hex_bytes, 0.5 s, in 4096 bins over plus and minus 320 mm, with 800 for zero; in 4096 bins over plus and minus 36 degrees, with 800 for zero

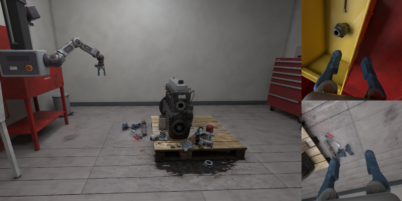R -537 193 1767, 1 100 -3, -100 2 6, 52. L -1405 292 1864, 30 94 13, -95 31 -6, 40. Base. Camera 854, 0 27 96, 100 0 0

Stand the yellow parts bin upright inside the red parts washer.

8008008008008008004858877225995D99ED98171C800800800
